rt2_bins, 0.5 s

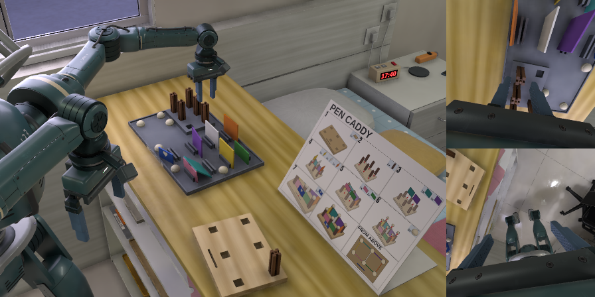R 352 -27 332, 0 0 -100, 0 -100 0, 110. L 229 731 124, -1 -2 -100, -61 -79 2, 37. Base. Camera 799 -563 980, -29 74 -60, 93 37 1

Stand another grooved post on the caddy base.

0 128 128 128 128 128 128 0 126 130 107 129 126 133 170 128 128 128
